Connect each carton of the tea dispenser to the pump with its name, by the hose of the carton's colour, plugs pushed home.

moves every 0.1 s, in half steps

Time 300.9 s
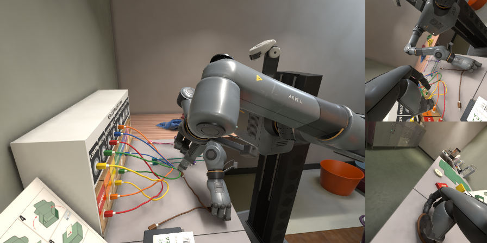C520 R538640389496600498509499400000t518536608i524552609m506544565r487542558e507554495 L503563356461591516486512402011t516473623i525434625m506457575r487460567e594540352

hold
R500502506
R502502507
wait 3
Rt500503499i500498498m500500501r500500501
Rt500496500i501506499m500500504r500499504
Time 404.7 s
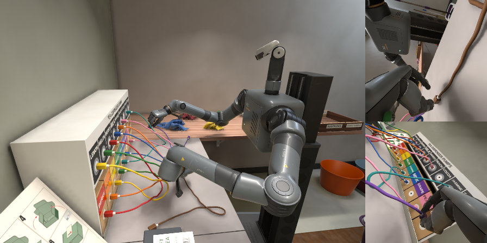C520 R451609538440579488450451429001t515534623i525559625m506545563r486543556e574613584 L505630442479571568414519453013t516474623i525433625m506456574r487460566e570591366

R456546412485466519500e450514451
R463550408488472519500e453516445
R466550408489476517500e451514441
R464548412491478513500e448512438
R462542418493484510500
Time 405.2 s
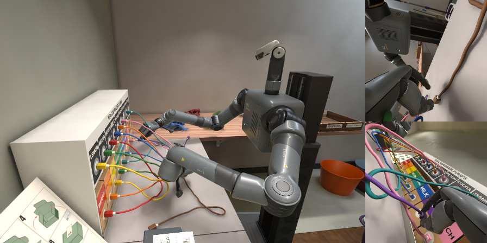C520 R441620512435567465475438426001t515534623i525559625m506545563r486543556e563616572 L505631442479571568414519453013t516474623i525433625m506456574r487460566e570591366

R465534435497490506500
R471524454
R484516477
R493510493t503512496i499487495
R496506504500502500500t503508498i499491497
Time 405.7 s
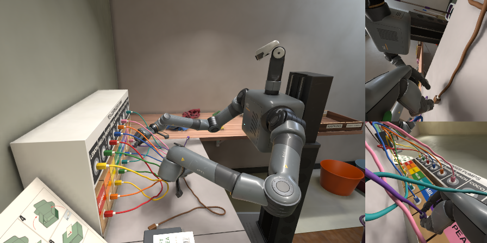C520 R436624503435566463479437425002t514534623i525559625m506545563r486543556e556616564 L505630442479571568414519453013t516474623i525433625m506456574r487460566e570591366

hold
hold
R499504501i499491497
hold
hold
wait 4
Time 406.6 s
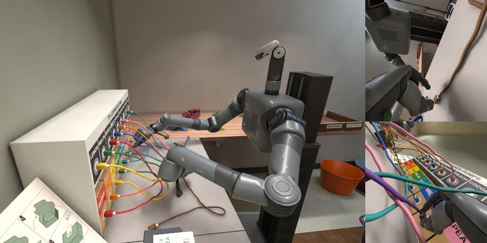C520 R436624503434566463478437425002t515533623i525559625m506545563r486543556e557616564 L505630442479571568414519453013t516474623i525433625m506456574r487460566e570591366

R489506503500498503500
R479506502500496506500
R477506501499496504500
R482506499
R486506501
